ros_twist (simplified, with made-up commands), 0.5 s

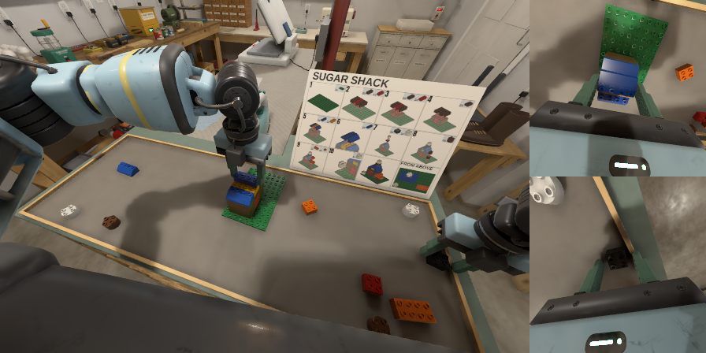R 369 -350 30, 1 0 -100, -38 -92 -1, 52. L 468 108 109, 1 0 -100, -20 -98 0, 63. Base. Head 10 49. Camera 183 14 442, 65 11 -75, 17 -99 0

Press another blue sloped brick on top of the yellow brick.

right_twist: {linear: {x: 0.000, y: 0.000, z: 0.000}, angular: {x: 0.00, y: 0.00, z: 0.00}}
right_gripper: {position: 0.052}
left_twist: {linear: {x: -0.002, y: 0.001, z: 0.022}, angular: {x: 0.00, y: 0.00, z: 0.00}}
left_gripper: {position: 0.053}
cmd_vel: {linear: {x: 0.000, y: 0.000}, angular: {z: 0.000}}
head: {pan: 0.00, tilt: 0.00}
